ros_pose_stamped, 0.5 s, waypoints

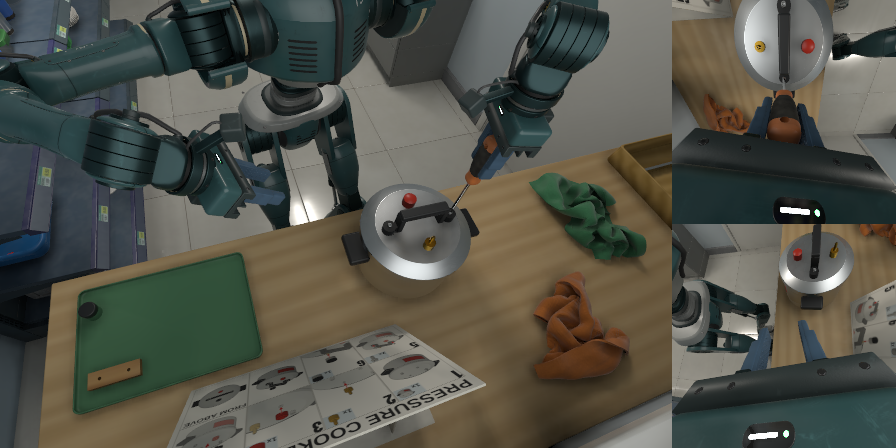R 365 -249 1128, -2 70 -71, 100 1 -1, 39. L 493 78 1142, 0 0 -100, -88 47 0, 33. Base. Camera 677 -347 1552, -41 31 -86, 51 86 7
right_pose: {position: {x: 0.3655, y: -0.2489, z: 1.1285}, orientation: {x: -0.651, y: -0.657, z: -0.264, w: 0.273}}
right_gripper: {position: 0.0395}
left_pose: {position: {x: 0.4925, y: 0.0780, z: 1.1423}, orientation: {x: 0.514, y: -0.858, z: -0.001, w: 0.001}}
left_gripper: {position: 0.0329}
base: {forward: 0.0000, left: 0.0000, turn_left: 0.000}

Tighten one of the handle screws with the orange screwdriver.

right_pose: {position: {x: 0.3661, y: -0.2487, z: 1.1282}, orientation: {x: -0.650, y: -0.657, z: -0.266, w: 0.274}}
right_gripper: {position: 0.0402}
left_pose: {position: {x: 0.4917, y: 0.0785, z: 1.1373}, orientation: {x: -0.008, y: -1.000, z: 0.001, w: 0.004}}
left_gripper: {position: 0.0004}
base: {forward: 0.0002, left: 0.0003, turn_left: 0.000}
